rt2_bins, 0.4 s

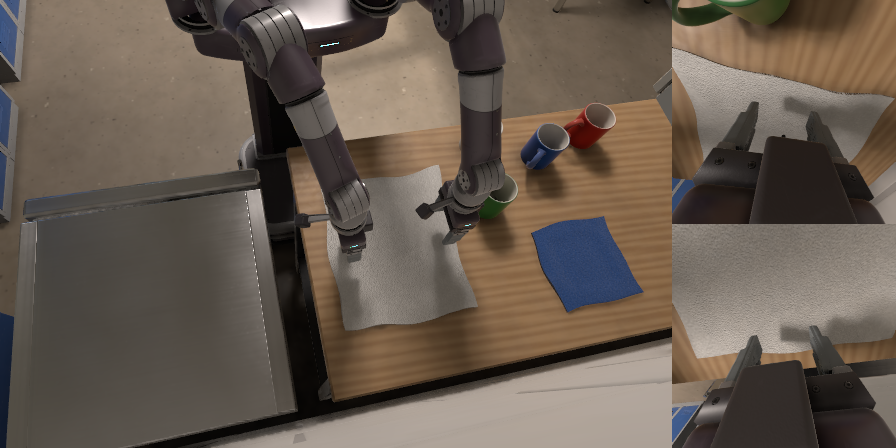R 558 45 82, -1 13 -99, 100 1 -1, 70. L 558 261 90, 0 1 -100, 100 -2 0, 70. Camera 875 -118 987, -37 14 -92, 20 98 7

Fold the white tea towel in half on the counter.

0 128 126 102 127 128 128 66 130 125 106 128 129 123 66
